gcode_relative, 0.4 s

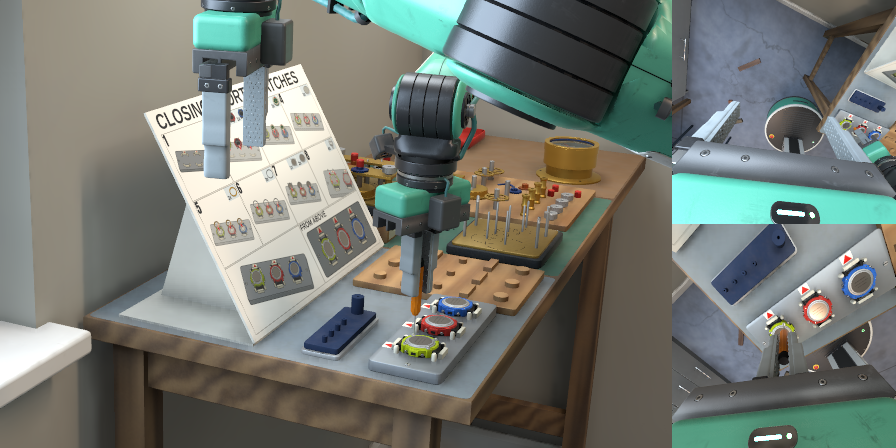R 490 -70 92, 1 0 -100, -62 -79 0, 11. L 629 217 308, 0 0 -100, 0 -100 0, 110. Base. Camera 373 1141 545, 17 -94 -30, -98 -19 4

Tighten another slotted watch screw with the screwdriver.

T1 G91 G1 X0.0 Y0.0 Z0.0 A0.2 B-0.2 C-46.5 S0.0
